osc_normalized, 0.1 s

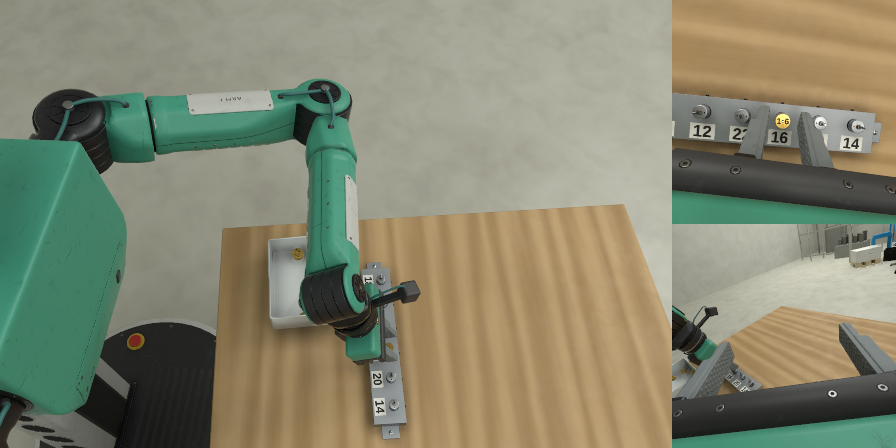R 586 -308 259, 62 78 -7, 78 -62 -4, 110. L 579 21 56, 42 2 -91, 6 -100 0, 30. Camera 543 -327 981, -6 53 -85, 100 7 -3

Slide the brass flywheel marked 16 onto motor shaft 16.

[0.000, 0.000, 0.000, 0.000, 0.000, 0.000, -1.00, -0.034, -0.005, 0.107, 0.000, 0.000, 0.000, 0.46]
